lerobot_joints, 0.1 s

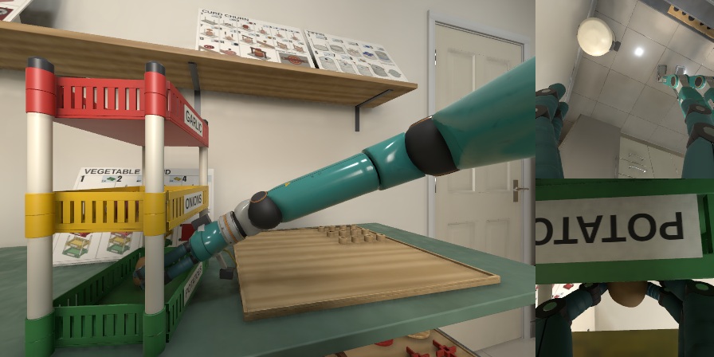R joints 78 63 -83 90 -32 13 21, 609 -104 921, 47 75 -46, -85 53 -1, 35, tips 0 -25 145, 12 27 146, -12 28 146. L joints 99 134 -74 115 -66 101 -84, 234 522 1116, 0 0 -100, 0 -100 0, 126, tips 0 75 145, 12 -74 147, -12 -74 147. Torso joints 467. Base. Head -36 0. Camera 180 -53 1089, 81 -59 0, -59 -81 0
{"right_j1.pos": 78.5, "right_j2.pos": 63.2, "right_j3.pos": -82.7, "right_j4.pos": 90.1, "right_j5.pos": -31.5, "right_j6.pos": 13.0, "right_j7.pos": 21.2, "right_grip.pos": 28, "right_thumb_x.pos": 0.0, "right_thumb_y.pos": -24.7, "right_thumb_z.pos": 144.6, "right_index_x.pos": 11.5, "right_index_y.pos": 27.3, "right_index_z.pos": 146.0, "right_middle_x.pos": -11.5, "right_middle_y.pos": 27.8, "right_middle_z.pos": 146.2, "left_j1.pos": 99.3, "left_j2.pos": 134.1, "left_j3.pos": -73.7, "left_j4.pos": 115.1, "left_j5.pos": -65.8, "left_j6.pos": 100.9, "left_j7.pos": -83.8, "left_grip.pos": 100, "left_thumb_x.pos": 0.0, "left_thumb_y.pos": 75.1, "left_thumb_z.pos": 145.4, "left_index_x.pos": 11.5, "left_index_y.pos": -74.0, "left_index_z.pos": 146.6, "left_middle_x.pos": -11.5, "left_middle_y.pos": -74.0, "left_middle_z.pos": 146.6, "t1.pos": 466.6, "forward.pos": 0.0, "left.pos": 0.0, "turn_left.pos": 0.0, "pan.pos": -36.1, "tilt.pos": 0.0}

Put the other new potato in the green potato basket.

{"right_j1.pos": 85.0, "right_j2.pos": 61.1, "right_j3.pos": -90.9, "right_j4.pos": 88.7, "right_j5.pos": -32.6, "right_j6.pos": 11.9, "right_j7.pos": 25.8, "right_grip.pos": 16, "right_thumb_x.pos": 0.0, "right_thumb_y.pos": 3.1, "right_thumb_z.pos": 132.7, "right_index_x.pos": 11.5, "right_index_y.pos": 5.3, "right_index_z.pos": 138.7, "right_middle_x.pos": -11.5, "right_middle_y.pos": 5.7, "right_middle_z.pos": 138.8, "left_j1.pos": 99.4, "left_j2.pos": 134.2, "left_j3.pos": -73.7, "left_j4.pos": 115.1, "left_j5.pos": -65.8, "left_j6.pos": 100.9, "left_j7.pos": -83.9, "left_grip.pos": 100, "left_thumb_x.pos": 0.0, "left_thumb_y.pos": 75.1, "left_thumb_z.pos": 145.4, "left_index_x.pos": 11.5, "left_index_y.pos": -74.0, "left_index_z.pos": 146.6, "left_middle_x.pos": -11.5, "left_middle_y.pos": -74.0, "left_middle_z.pos": 146.5, "t1.pos": 466.7, "forward.pos": 0.0, "left.pos": 0.0, "turn_left.pos": 0.0, "pan.pos": -36.1, "tilt.pos": 0.0}
